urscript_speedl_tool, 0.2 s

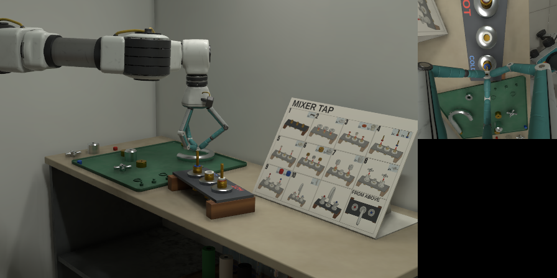R -31 465 1709, 0 100 -1, -100 0 7, 12, tips 0 -12 166, 11 6 167, -11 6 166. Base. Camera 571, 0 24 97, 100 -1 0

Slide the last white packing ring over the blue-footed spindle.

speedl(in_tool([0.001, 0.000, 0.079, 0.00, 0.00, 0.00]), a=5)
rq_move(255)
set_thumb([0.000, 0.000, 0.000])
set_index([0.000, 0.000, 0.000])
set_middle([0.000, 0.000, 0.000])
set_base([0.000, 0.000, 0.00])
